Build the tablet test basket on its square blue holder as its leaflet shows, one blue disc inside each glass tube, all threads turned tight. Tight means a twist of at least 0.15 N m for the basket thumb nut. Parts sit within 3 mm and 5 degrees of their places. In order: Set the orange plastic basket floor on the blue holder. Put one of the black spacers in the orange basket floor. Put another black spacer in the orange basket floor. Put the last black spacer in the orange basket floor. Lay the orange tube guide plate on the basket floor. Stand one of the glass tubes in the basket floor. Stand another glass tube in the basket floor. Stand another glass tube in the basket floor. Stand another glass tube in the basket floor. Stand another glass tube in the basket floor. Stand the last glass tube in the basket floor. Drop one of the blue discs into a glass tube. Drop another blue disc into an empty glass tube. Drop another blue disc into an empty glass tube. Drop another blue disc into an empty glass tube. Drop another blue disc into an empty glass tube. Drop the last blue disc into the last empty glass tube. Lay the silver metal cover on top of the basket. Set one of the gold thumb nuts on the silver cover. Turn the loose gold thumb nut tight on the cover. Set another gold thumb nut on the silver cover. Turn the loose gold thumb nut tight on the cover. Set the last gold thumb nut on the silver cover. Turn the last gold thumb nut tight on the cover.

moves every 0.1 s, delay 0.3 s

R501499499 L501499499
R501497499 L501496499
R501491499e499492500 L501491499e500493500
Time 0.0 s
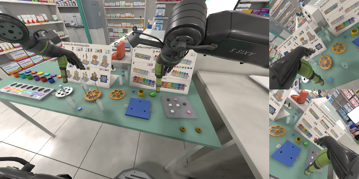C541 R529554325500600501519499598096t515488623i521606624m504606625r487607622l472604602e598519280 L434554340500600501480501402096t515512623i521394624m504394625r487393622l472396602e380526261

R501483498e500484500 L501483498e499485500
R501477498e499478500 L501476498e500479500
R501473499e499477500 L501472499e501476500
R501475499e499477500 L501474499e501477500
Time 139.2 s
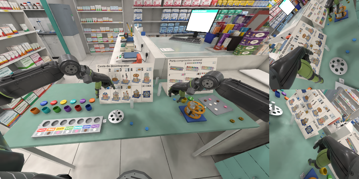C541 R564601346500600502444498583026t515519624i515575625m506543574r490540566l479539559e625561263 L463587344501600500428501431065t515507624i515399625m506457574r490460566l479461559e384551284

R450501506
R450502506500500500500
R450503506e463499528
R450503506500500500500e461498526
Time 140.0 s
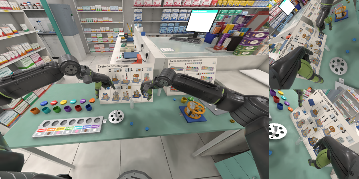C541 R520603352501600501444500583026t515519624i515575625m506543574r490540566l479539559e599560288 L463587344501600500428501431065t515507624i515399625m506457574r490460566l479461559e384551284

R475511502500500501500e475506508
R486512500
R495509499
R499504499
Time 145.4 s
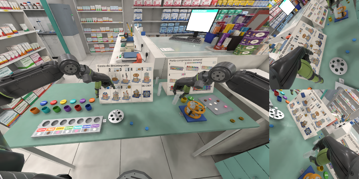C541 R571589341500600501444499583011t515530625i516566625m506545563r490543556l478542551e627555260 L463586344501600500428501431065t515507624i515399625m506457574r490460566l479461559e384551284

R540502490
R530507492t502508498i500493499
R519511494
R510510497
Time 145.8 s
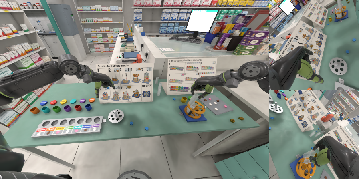C541 R593586337500600501444500583011t515530625i516566625m506545563r490543556l478542551e633555248 L463586344501600500428501431065t515507624i515399625m506457574r490460566l479461559e384552285

R504507499
R501505499
R500502498
hold
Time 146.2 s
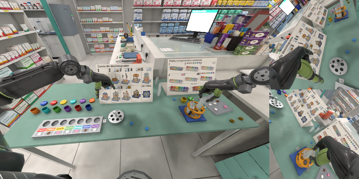C541 R603591334500600500444500583010t516530624i515566625m506544563r490543556l478542551e634557244 L463587344501600500428501431065t515507624i515399625m506457574r490460566l479461559e384552285

hold
hold
hold
Rt500507498m500501500
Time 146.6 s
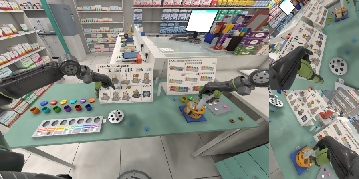C541 R603592334500600500444500583010t516530624i515566625m506544563r490543556l478542551e634557243 L463587344501600500428501431065t515507624i515399625m506457574r490460566l479461559e384552285

R498499500
hold
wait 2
R500500498501500501500
R500501497502500501500
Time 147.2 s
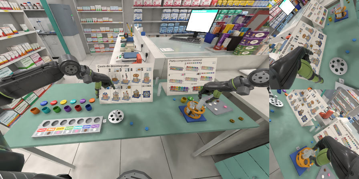C541 R603592334500600500444500583011t516530624i515566625m506545563r490543556l478542551e634557243 L463587344501600500428501431065t515507624i515399625m506457574r490460566l479461559e384552285

R500505497
R500508498
R499508499
R499505500
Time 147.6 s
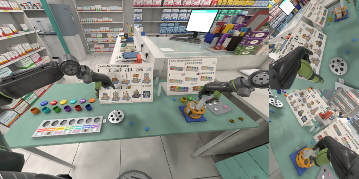C541 R603593334499600502444498583011t516530624i515566625m506545563r490543556l478542551e634558242 L463587344501600500428501431065t515507624i515399625m506457574r490460566l479461559e384552285

R499502499
hold
hold
R500499499t499507498i502492498
